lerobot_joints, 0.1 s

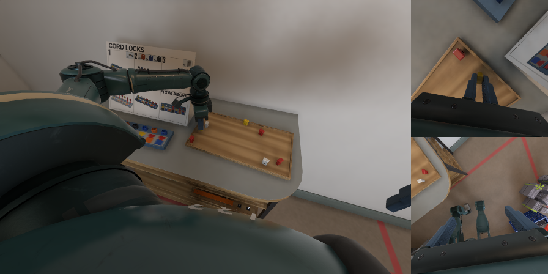R joints 98 50 -76 125 -74 103 -103, 343 -176 1032, 0 0 -100, 0 -100 0, 110. L joints 64 66 -76 96 79 -81 -13, 450 374 815, 0 -1 -100, 67 74 -1, 13. Torso joints 354. Base. Head 40 48. Camera 90 50 1281, 52 43 -74, 64 -77 0
{"right_j1.pos": 98.4, "right_j2.pos": 50.4, "right_j3.pos": -76.1, "right_j4.pos": 124.9, "right_j5.pos": -73.6, "right_j6.pos": 103.3, "right_j7.pos": -102.9, "right_grip.pos": 100, "left_j1.pos": 64.1, "left_j2.pos": 65.9, "left_j3.pos": -75.8, "left_j4.pos": 95.7, "left_j5.pos": 79.1, "left_j6.pos": -81.4, "left_j7.pos": -12.6, "left_grip.pos": 12, "t1.pos": 354.4, "forward.pos": 0.0, "left.pos": 0.0, "turn_left.pos": 0.0, "pan.pos": 39.6, "tilt.pos": 48.0}

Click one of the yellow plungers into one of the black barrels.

{"right_j1.pos": 98.4, "right_j2.pos": 50.4, "right_j3.pos": -76.1, "right_j4.pos": 124.9, "right_j5.pos": -73.6, "right_j6.pos": 103.3, "right_j7.pos": -102.9, "right_grip.pos": 100, "left_j1.pos": 65.7, "left_j2.pos": 66.6, "left_j3.pos": -74.6, "left_j4.pos": 96.8, "left_j5.pos": 80.2, "left_j6.pos": -84.0, "left_j7.pos": -12.4, "left_grip.pos": 0, "t1.pos": 354.4, "forward.pos": 0.0, "left.pos": 0.0, "turn_left.pos": 0.0, "pan.pos": 39.5, "tilt.pos": 48.0}
